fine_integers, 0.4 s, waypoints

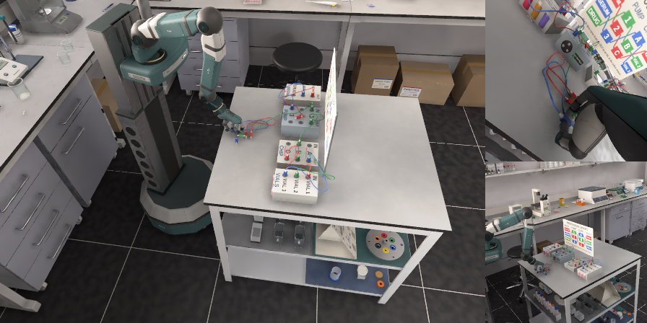R 438 2 8, 3 -14 -99, 98 18 0, 1, tips 17 34 106, 18 56 109, 6 45 63. Base. Camera 1007 -1030 1173, -30 58 -76, 91 41 -5
43797,167,819,19429,23191,-1395,93,1746,3444,10632,1848,5578,10858,642,4496,6286,0,0,0

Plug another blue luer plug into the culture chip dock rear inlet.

43190,830,-290,19318,23288,-1361,26,1746,3244,10533,1848,5977,10657,642,4396,6886,-2,0,-2
